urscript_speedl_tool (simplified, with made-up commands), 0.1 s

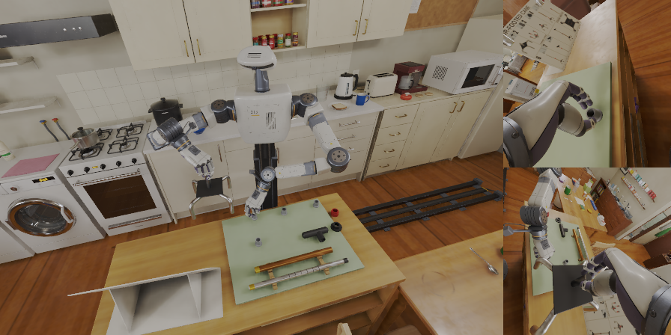R -228 560 727, 3 100 -2, 89 -4 -45, 10, tips 13 37 126, 22 62 127, 3 61 127, -10 40 66, -21 39 59. L -56 872 793, 0 100 0, 72 0 69, 24, tips 15 -28 124, 23 -67 125, 7 -67 125, -10 -43 56, -22 -42 51. Base. Camera 927, -5 59 80, 100 8 0

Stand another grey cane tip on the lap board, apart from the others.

right: speedl(in_tool([0.000, 0.000, 0.000, 0.00, 0.00, 0.00]), a=5)
right: rq_move(255)
right: set_thumb([0.000, 0.000, 0.000])
right: set_index([0.000, 0.000, 0.000])
right: set_middle([0.000, 0.000, 0.000])
right: set_ring([0.000, 0.000, 0.000])
right: set_little([0.000, 0.000, 0.000])
left: speedl(in_tool([-0.051, 0.084, -0.163, 0.00, 0.00, 0.00]), a=5)
left: rq_move(155)
left: set_thumb([0.000, 0.000, 0.000])
left: set_index([0.000, 0.000, 0.000])
left: set_middle([0.000, 0.000, 0.000])
left: set_ring([0.000, 0.002, 0.018])
left: set_little([0.005, 0.002, 0.013])
set_base([0.000, 0.000, 0.00])
